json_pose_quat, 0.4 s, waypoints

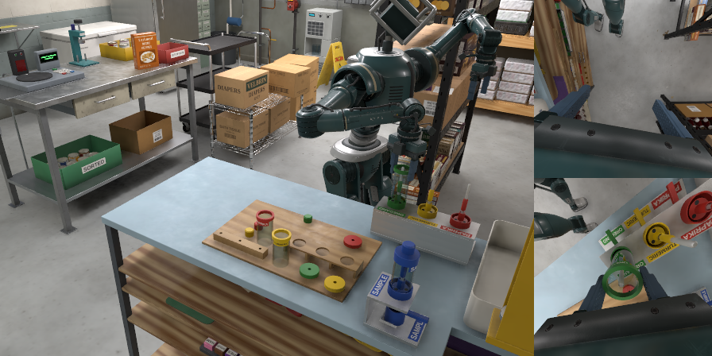R 352 -337 220, 1 0 -100, 99 -12 0, 57. L 304 246 351, 0 0 -100, -1 100 0, 110. Base. Camera 963 -1516 861, -64 61 -47, 69 73 1
{"right": {"position": [0.352, -0.337, 0.220], "rotation": [0.000, 0.748, 0.664, 0.003], "gripper": 0.057}, "left": {"position": [0.304, 0.246, 0.351], "rotation": [0.002, -0.005, 1.000, 0.000], "gripper": 0.110}, "base": [0.000, 0.000, 0.000]}

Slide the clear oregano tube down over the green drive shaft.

{"right": {"position": [0.350, -0.338, 0.216], "rotation": [-0.004, 0.745, 0.667, -0.001], "gripper": 0.054}}
